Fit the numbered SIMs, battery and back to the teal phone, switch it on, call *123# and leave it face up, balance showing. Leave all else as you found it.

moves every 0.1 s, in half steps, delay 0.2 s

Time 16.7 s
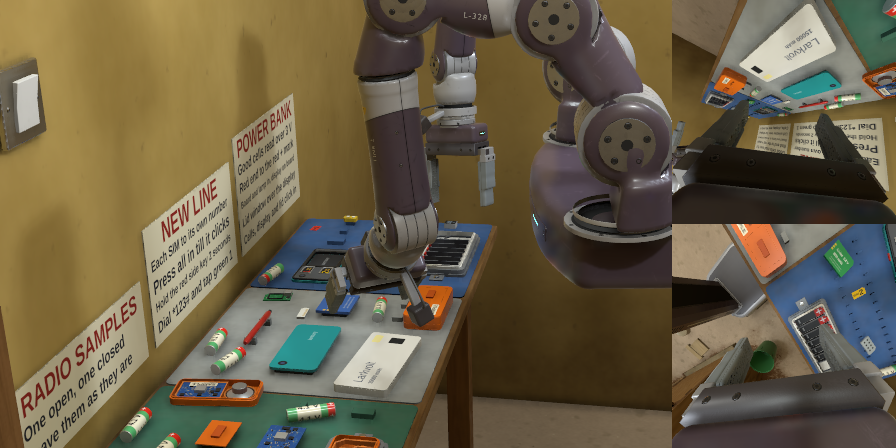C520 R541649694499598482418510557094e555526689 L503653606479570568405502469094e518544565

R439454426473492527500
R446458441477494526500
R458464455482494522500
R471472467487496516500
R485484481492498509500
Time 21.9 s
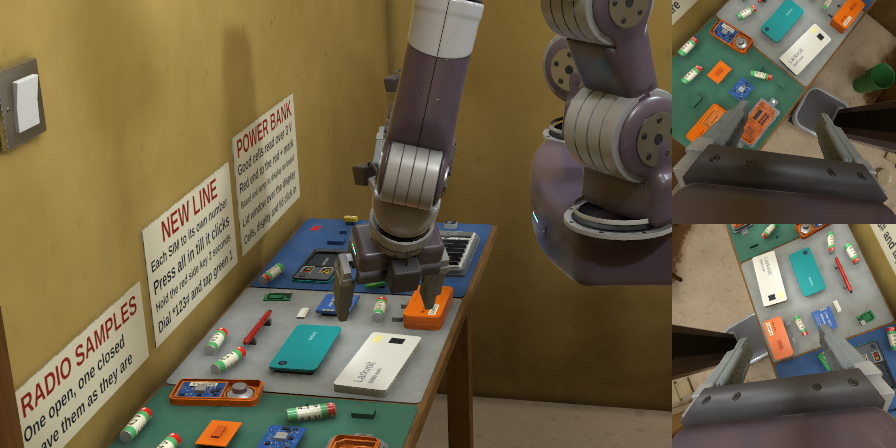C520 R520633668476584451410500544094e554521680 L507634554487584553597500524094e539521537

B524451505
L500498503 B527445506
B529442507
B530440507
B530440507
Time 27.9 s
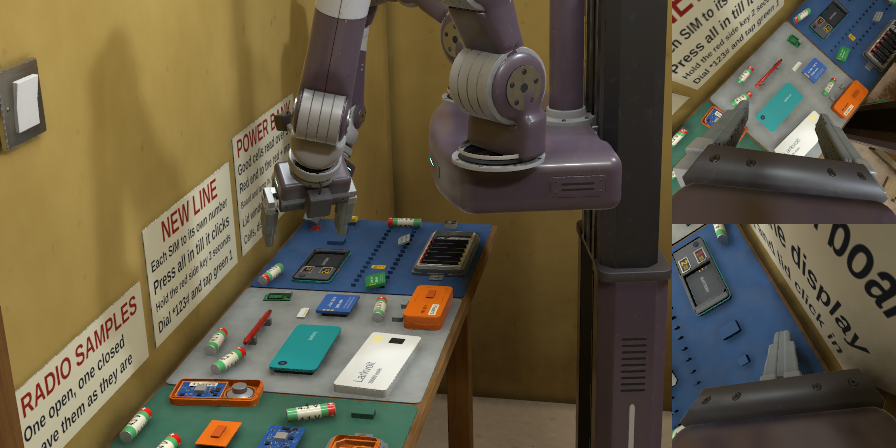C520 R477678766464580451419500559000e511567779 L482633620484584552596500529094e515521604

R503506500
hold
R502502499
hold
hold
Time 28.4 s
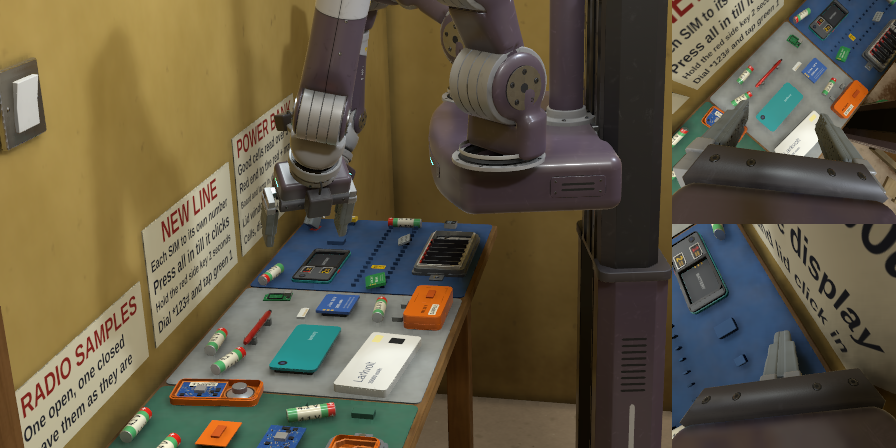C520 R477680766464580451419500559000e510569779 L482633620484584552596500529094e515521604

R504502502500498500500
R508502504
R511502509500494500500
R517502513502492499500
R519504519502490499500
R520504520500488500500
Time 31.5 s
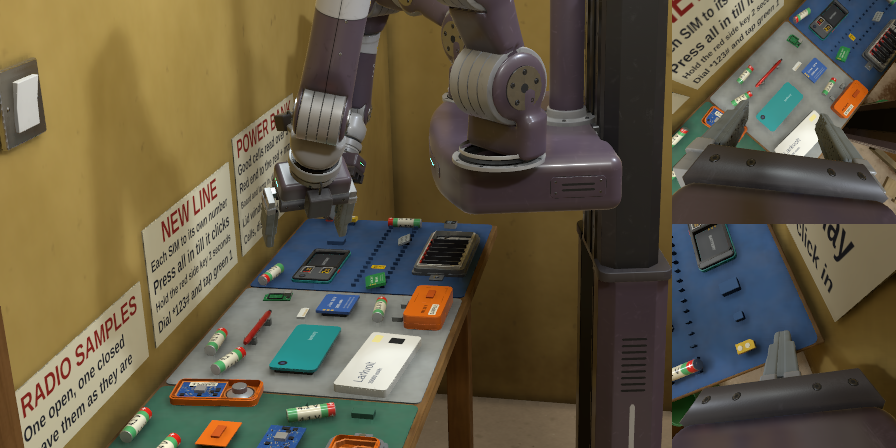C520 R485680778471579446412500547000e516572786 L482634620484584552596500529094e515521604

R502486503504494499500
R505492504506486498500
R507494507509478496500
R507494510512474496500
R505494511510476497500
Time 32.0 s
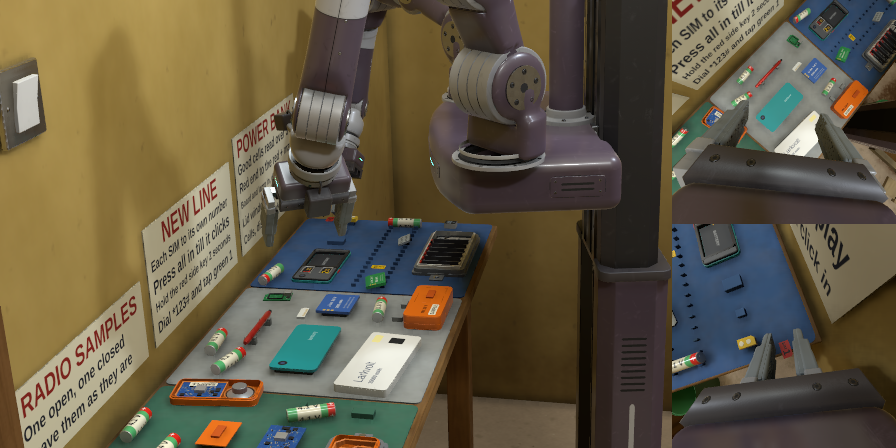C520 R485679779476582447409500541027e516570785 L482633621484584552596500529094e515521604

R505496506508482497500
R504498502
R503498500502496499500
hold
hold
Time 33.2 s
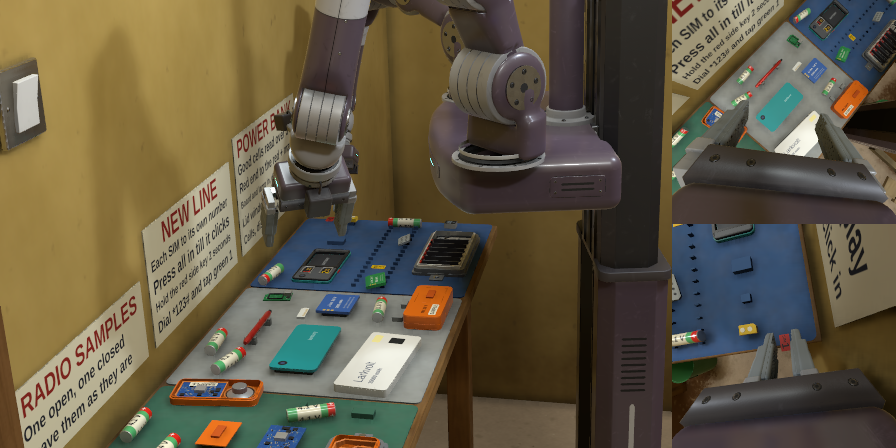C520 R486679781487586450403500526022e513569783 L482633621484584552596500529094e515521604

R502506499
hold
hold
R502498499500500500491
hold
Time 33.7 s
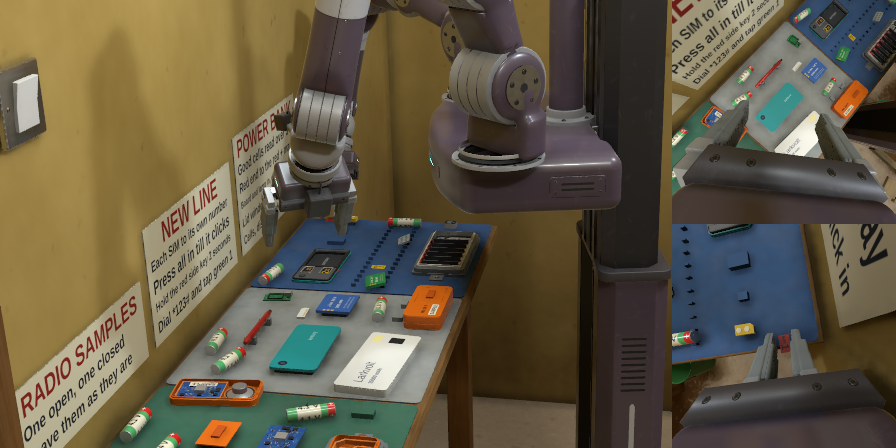C520 R486681781486586450403500526022e513571784 L482633621484584552596500529094e515521604

hold
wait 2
R502496499
R502490499
R502480499
R502472499
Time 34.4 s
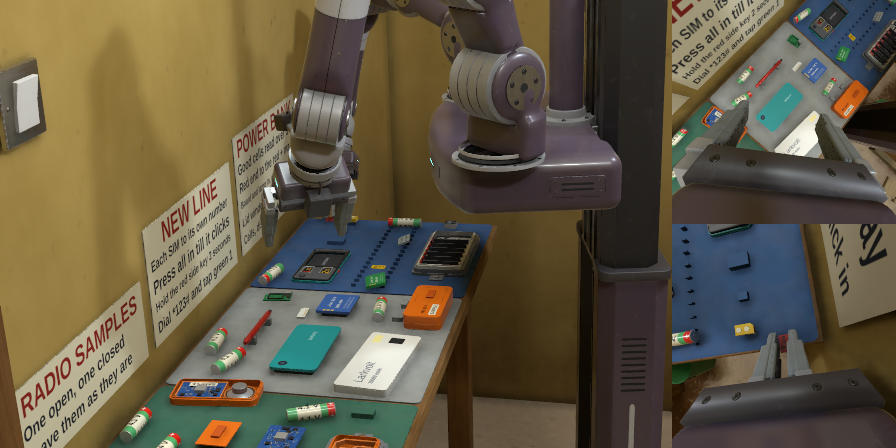C520 R486681781486586450403500526015e513571783 L482633621484584552596500529094e515521604

R503472498
R502476499
hold
hold
hold
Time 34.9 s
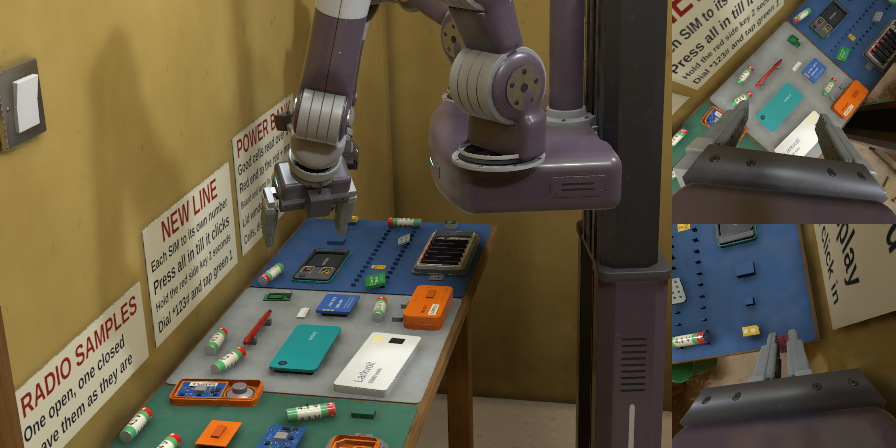C520 R486676781486586451403500526015e513566783 L482633621484584552596500529094e515521604

hold
R501492492
R501486482
R498484460
R494486438
R490490415
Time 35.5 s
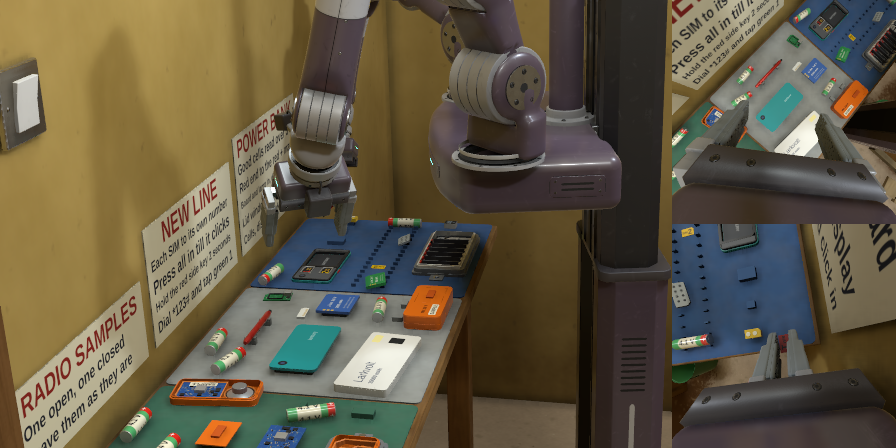C520 R486674779486586450403500526015e513564782 L482633621484584552596500529094e515521604

R490494401500502500500
R491496395
R490498394
R490498394498502501500
R490498394
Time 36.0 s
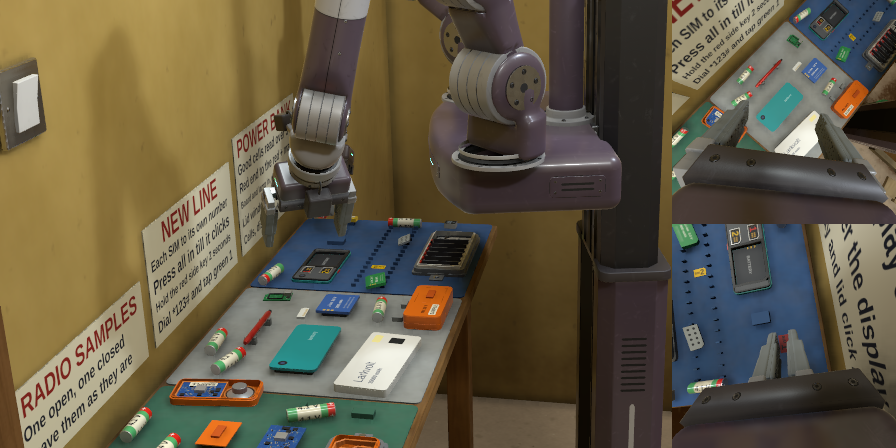C520 R483673757486586451404500527015e506558771 L482634620484584552596500529094e515521604

R491498395498502501500
R491498395
R490498401500502500500
R490498411
R492498431
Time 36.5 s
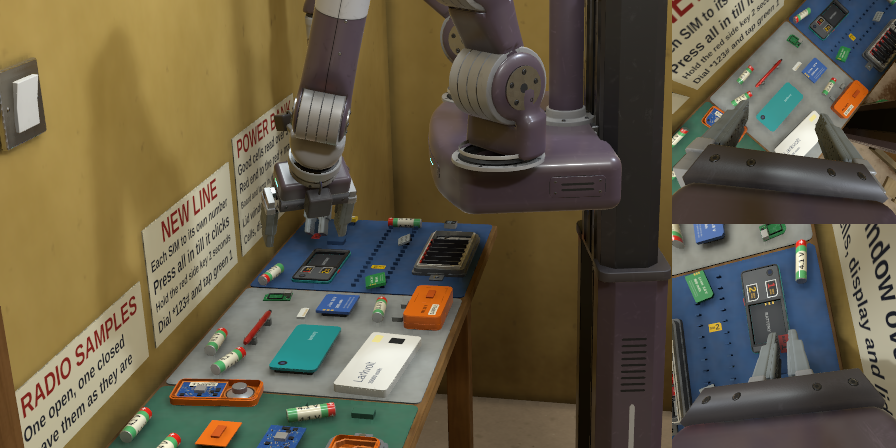C520 R480673729486586451404500528015e498555753 L482634620484584552596500529094e515521604

R494498455
R498498480
hold
R500498500
hold
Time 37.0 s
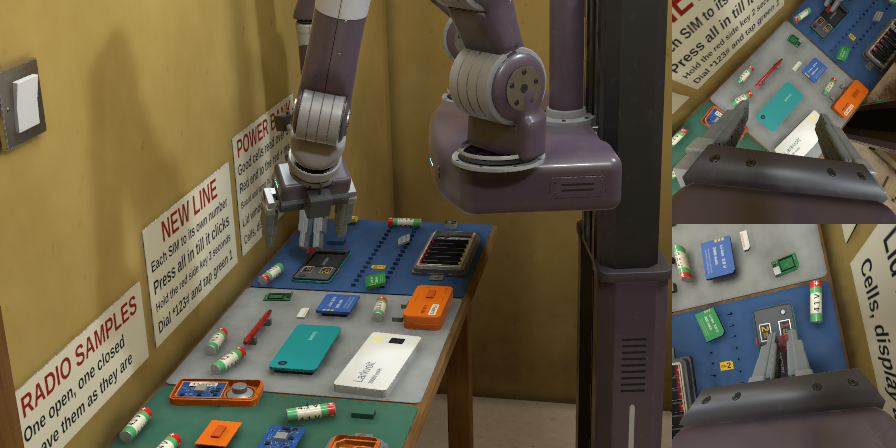C520 R478673714486586451404500529015e495555740 L482634620484584552596500529094e515521604

hold
hold
R499502496
R499508491
R495514484
R494518477498498501500
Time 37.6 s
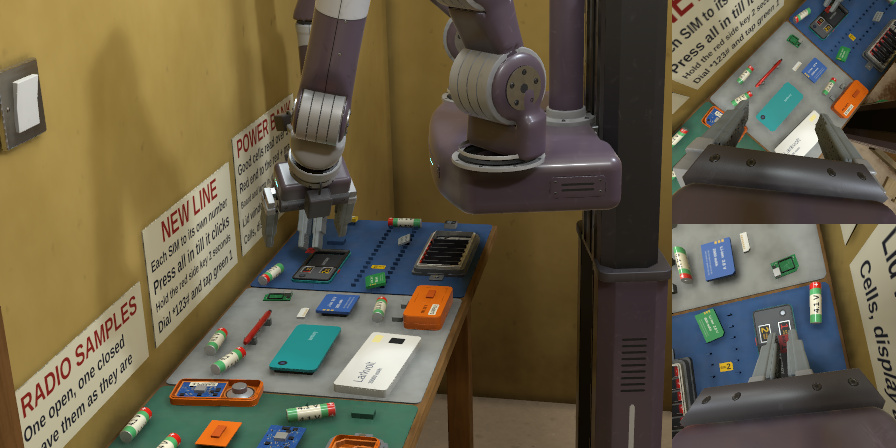C520 R478673713485586451404500529015e495555740 L482634620484584552596500529094e515521604

R495518479
R497516485e487516489
R500512493e491512494
R500506497e496508498
R501502502e500502500
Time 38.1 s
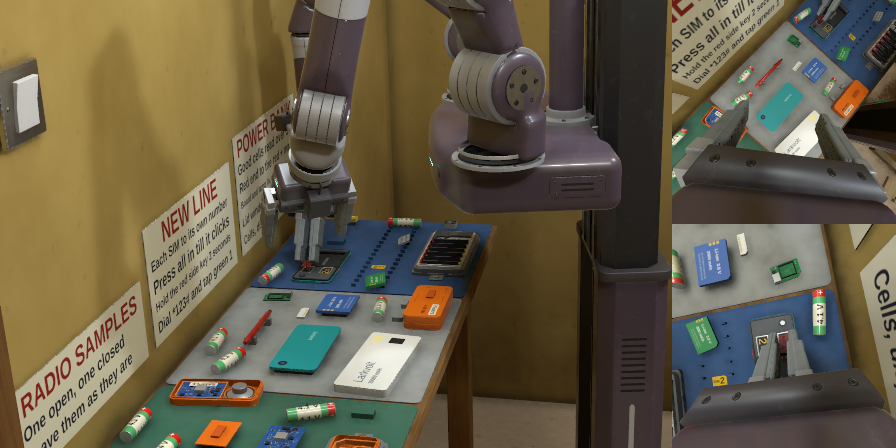C520 R476678708486585450404500527015e492560736 L482634620484584552596500529094e515521604

Re500500500
hold
hold
R503502500
hold
R503502500
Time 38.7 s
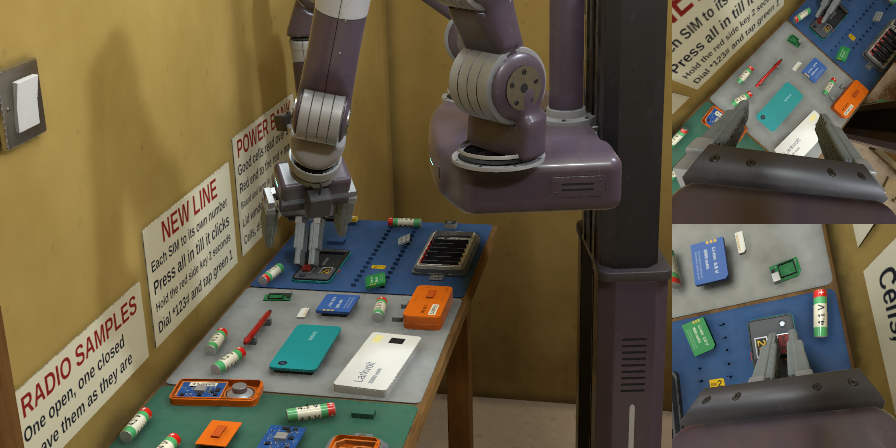C520 R476679708485585450404500528015e492561736 L482634620484584552596500529094e515521604

R502502499500500500506
hold
R500502500
hold
hold
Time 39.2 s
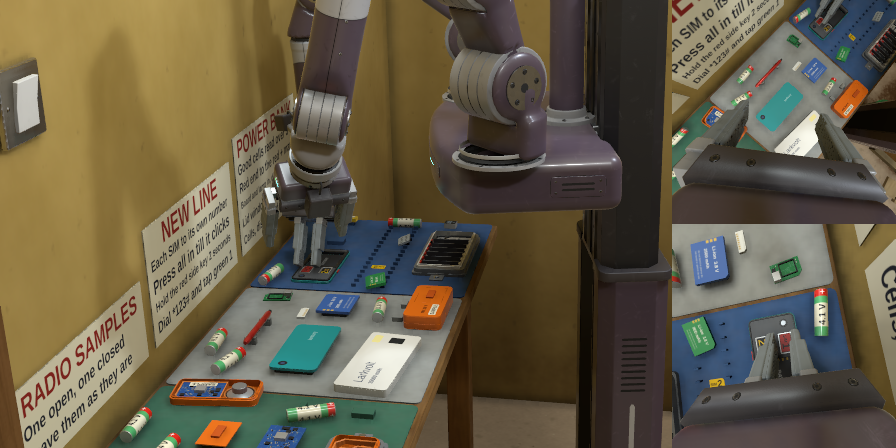C520 R476679708485585450404500528021e492561736 L482634620484584552596500529094e514521604

hold
R502494499
R502488499
R503488500
R503494500500500500479
R500498497
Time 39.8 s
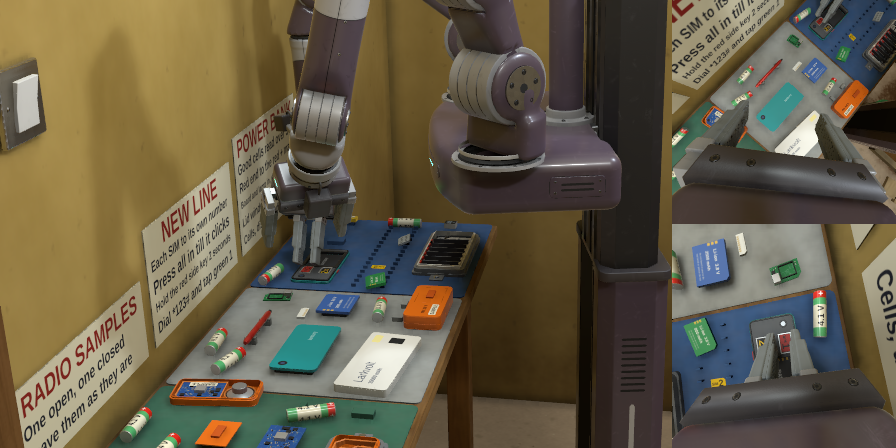C520 R476678708485585450404500528021e492560736 L482634620484584552596500529094e515521604

R499498496
R498500494
R497504492
R498510494
R502512499
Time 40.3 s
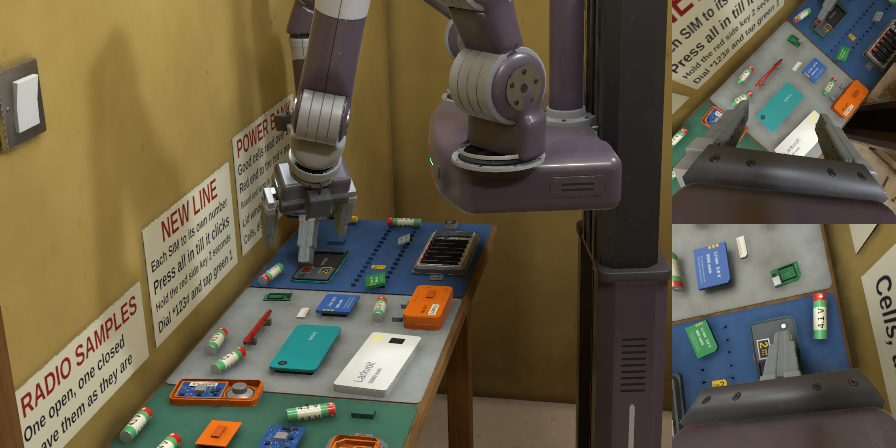C520 R475678707485585450404500528000e492560735 L482634620484584552596500529094e515521604

R503510500
R503508500
hold
hold
hold
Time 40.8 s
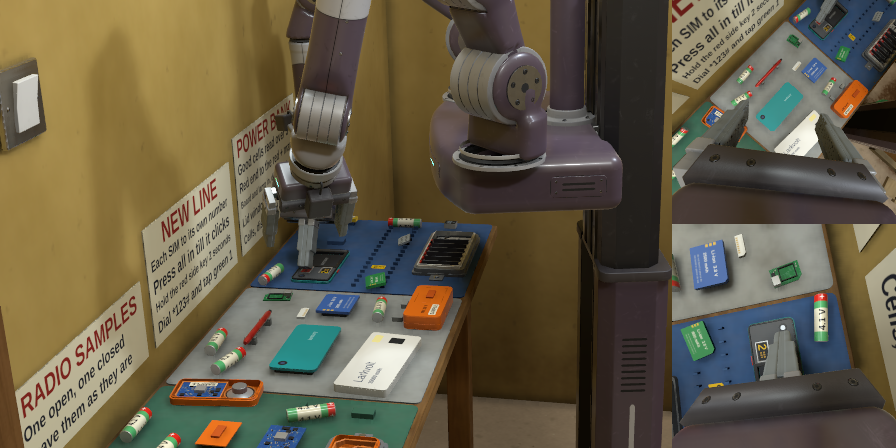C520 R475679707485585450404499528000e491562735 L482633620484584552596500529094e515521604

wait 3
R499498498
R500486497
R502478499
R506476501
R520474503
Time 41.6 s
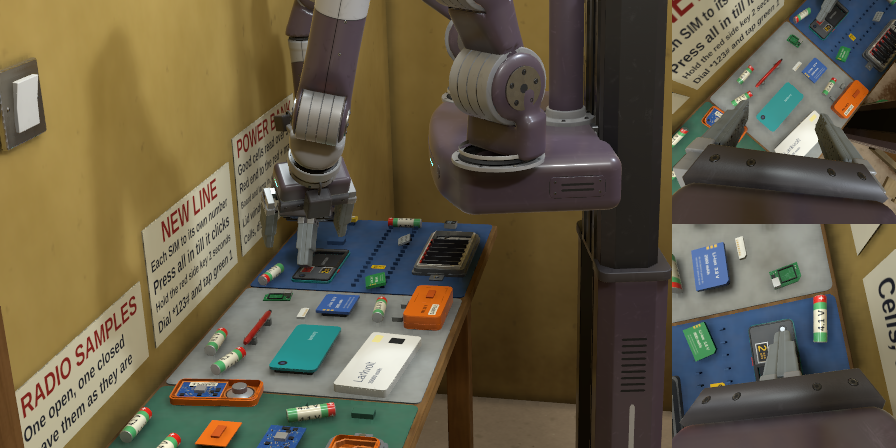C520 R475678706485585450404500528000e492561734 L482634620484584552596500529094e515521604

R539472506498498501537
R563476509494498502500
R581486510493500500500
R594494511493500500500
R597500511492498503500e534512550
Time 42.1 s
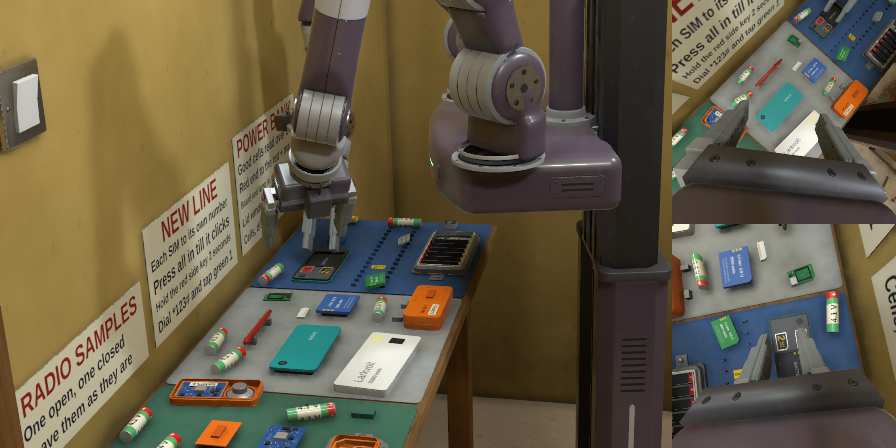C520 R485672708485584448404500527037e496554737 L482634620484584552596500529094e515521604

R583506509494498502500
R565512507496498501500
R541514505497498500500
R521512502
hold
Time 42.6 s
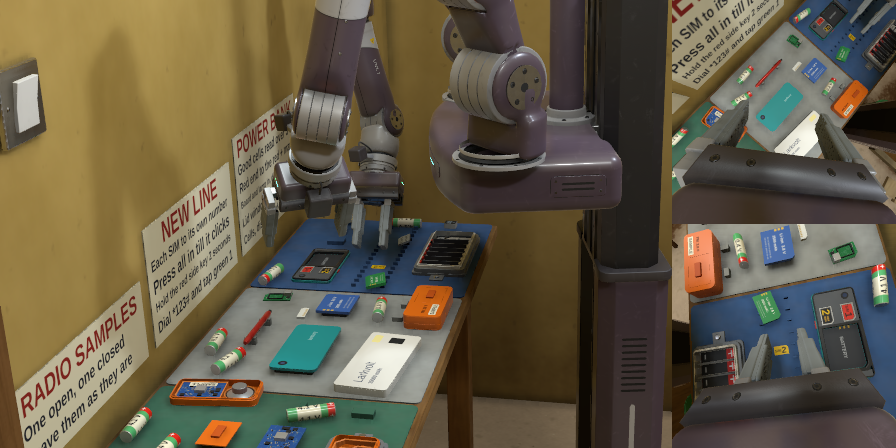C520 R505673711484581444404499526037e505558748 L482633620484584552596500529094e514521604

R503502500
R503500500500500500500
hold
hold
hold
hold
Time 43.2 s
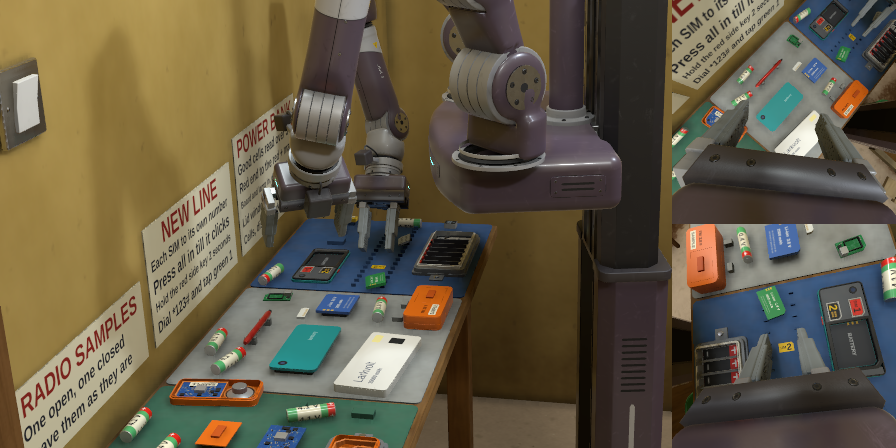C520 R507675711485581443403500526037e506560750 L482634620484584552596500529094e514521604

hold
R501500502
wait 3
R503506500500500500471
R503514500
R503516500
R504514502
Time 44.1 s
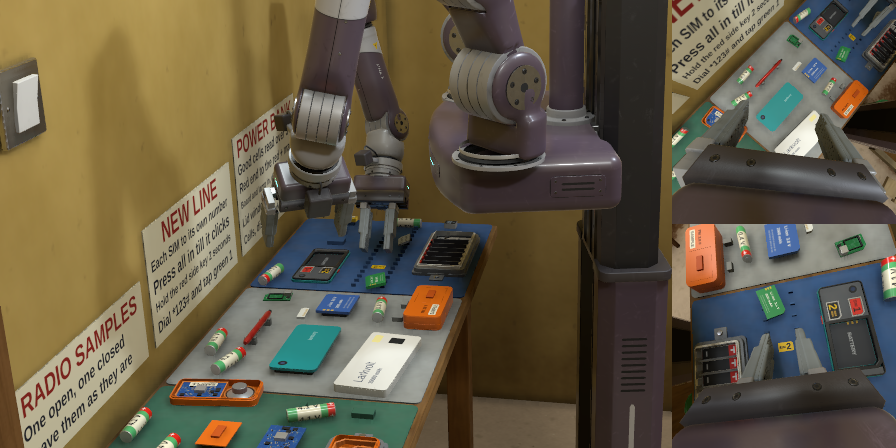C520 R507675711485581443403500526017e506561750 L482634620484584552596500529094e514521604

R502508503
hold
R502500499
R502500499500500500494
hold
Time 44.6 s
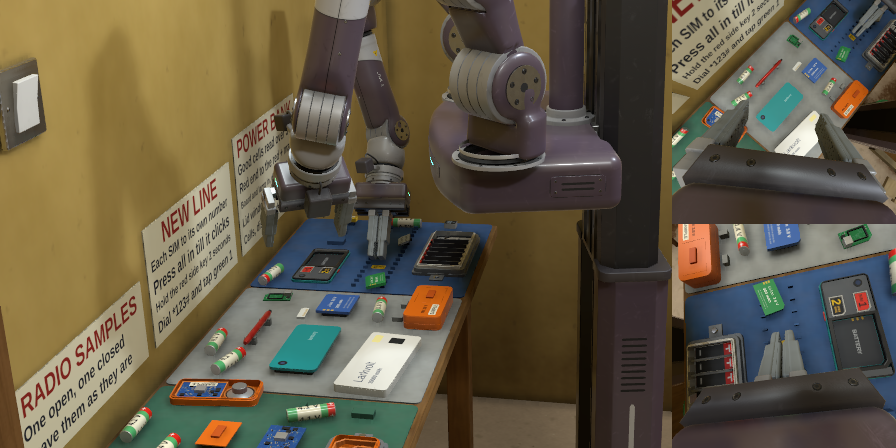C520 R507678711485581443403500526006e506564751 L482634620484584552596500529094e514521604

hold
R501502502
R501504502
R503508500
R502512499
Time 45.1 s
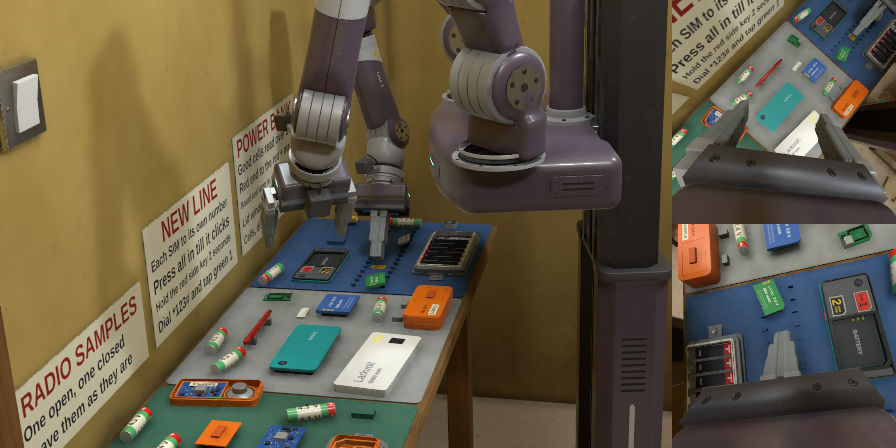C520 R507679711485581443403500526000e505565751 L482634620484584552596500529094e514521604

R502510499
R503508500
hold
hold
hold
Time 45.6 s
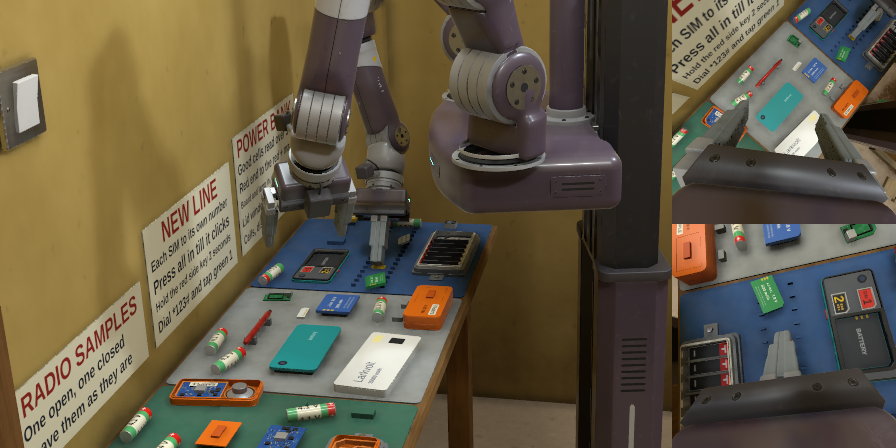C520 R507681711485581443403500526000e505567751 L482633620484584552596500529094e514521604

hold
R501506502
R498506501
R494506505
R484506509
R474506512
R468506511
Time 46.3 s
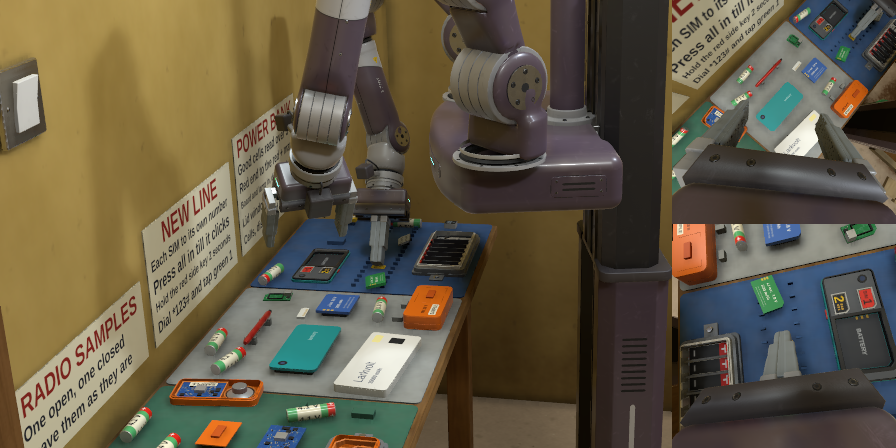C520 R507681711485581443403500526000e505567752 L482634620484584552596500529094e514521604

R465506510
R467506509
R469508508
R473506507
R480506507
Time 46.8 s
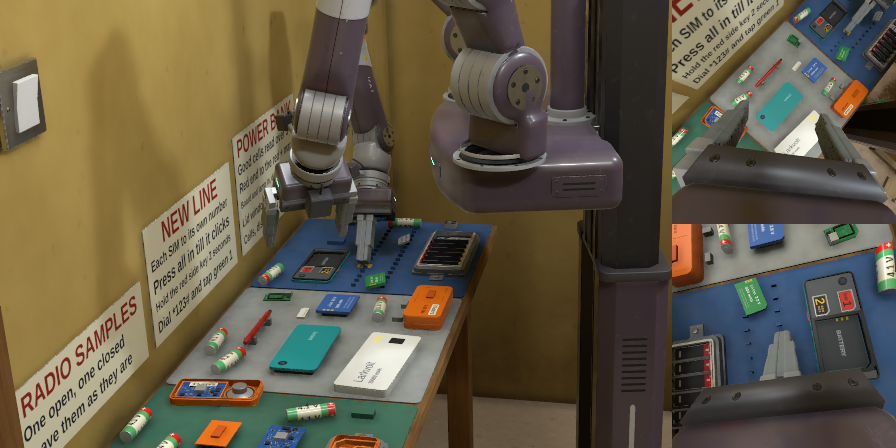C520 R500681714485581443403501526000e502566751 L482633620484584552596500529094e514521604

hold
R494506502501500502500
hold
hold
hold
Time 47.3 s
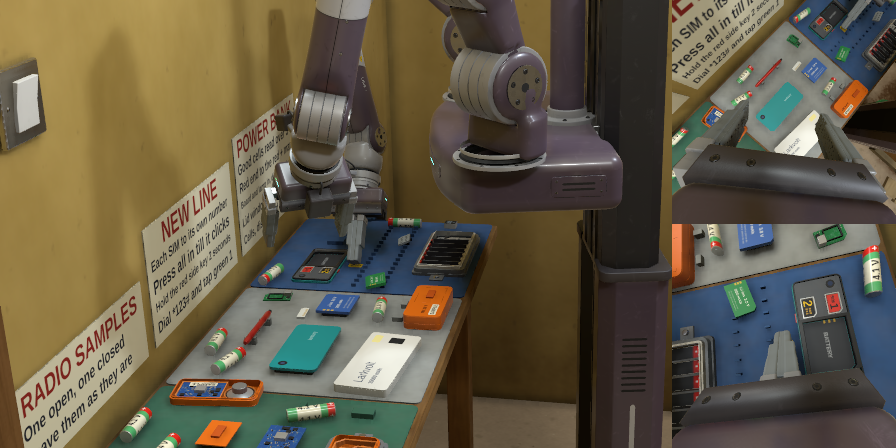C520 R497681714485581443403500526000e501566751 L482633620484584552596500529094e514521604

R498508501
R498510501
R496510498
R496510491
R492510479
R489510464
R488510452
R487510445
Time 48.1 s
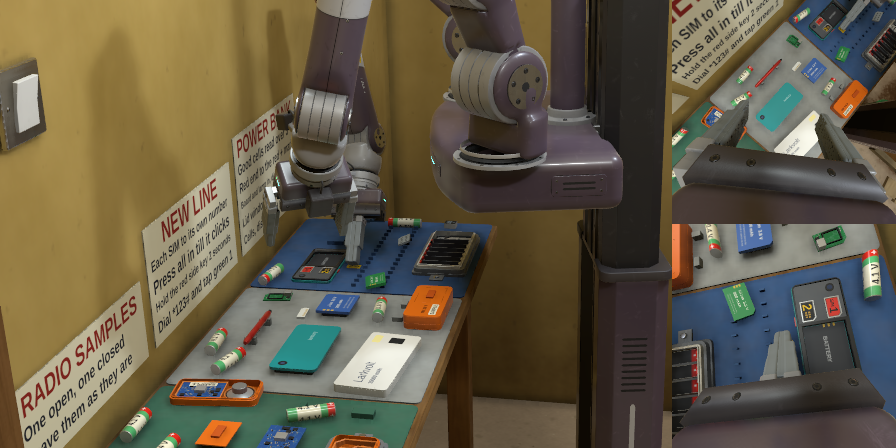C520 R496681713485581443403500526000e500566749 L482633621484584552596500529094e514521604

R487510445
R488510447
R487508448
R488508449
R488510457
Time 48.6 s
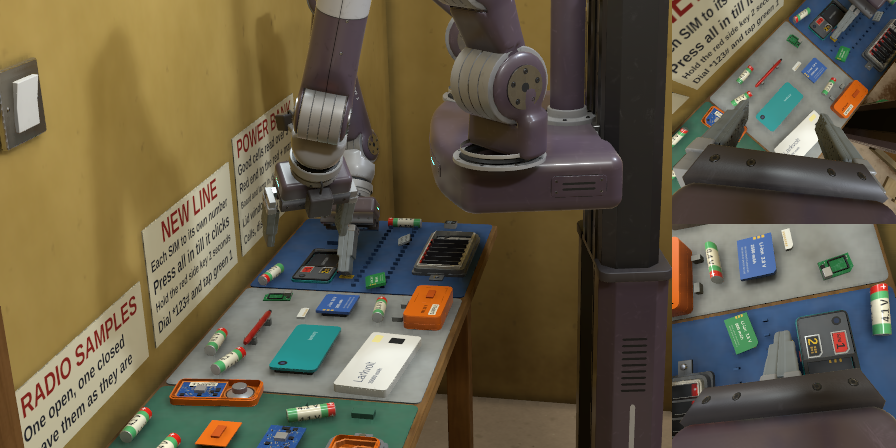C520 R492681700485581443403500526000e497566736 L482633620484584552596500529094e514521604

R492510469
R495508479
hold
R500508493500500500500
hold
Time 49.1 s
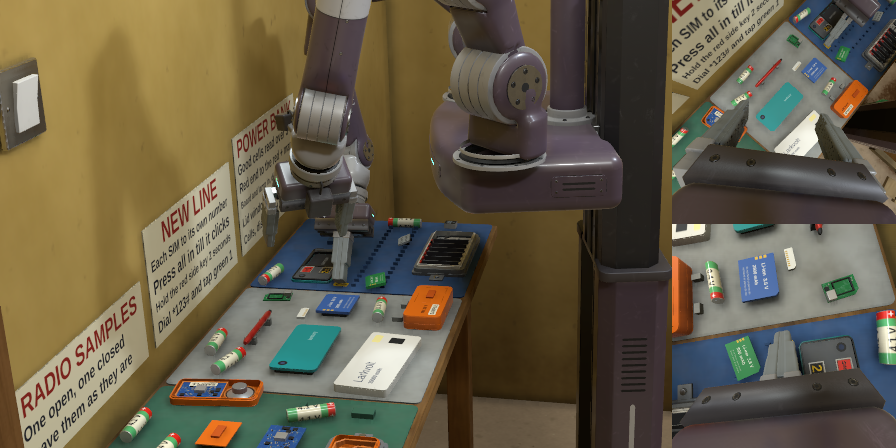C520 R490681692485581443403500526000e495566726 L482633620484584552596500529094e514521604

hold
hold
R500508493
R499508488
R497508482
R495508476
